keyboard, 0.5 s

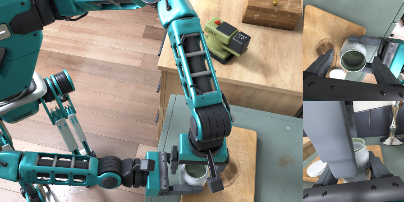R 116 723 285, 99 14 3, 4 0 -100, 65. L 112 683 286, 0 100 0, -100 0 4, 91. Camera 791, 1 82 57, 100 -1 0

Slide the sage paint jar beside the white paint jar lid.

R> x15 L> f14 w1 x41
